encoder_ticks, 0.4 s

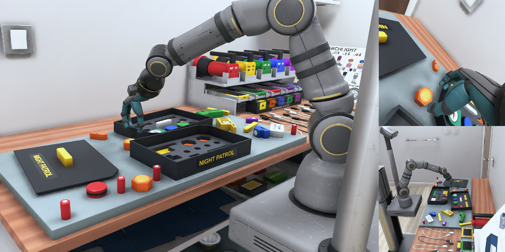R joints -32 18 -7 100 -28 31 47, 528 187 81, 0 0 -100, 100 -2 0, 48, tips 13 9 105, 17 70 105, 3 69 105. Torso joints 480. Base. Camera -234 694 360, 70 -66 -29, -68 -73 4
1687,2256,1971,3191,1731,2400,2587,48,13,9,105,17,70,105,3,69,105,480,0,0,2048

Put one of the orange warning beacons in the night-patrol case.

1680,2261,1978,3185,1729,2396,2585,48,13,9,105,17,70,105,3,69,105,480,0,0,2048
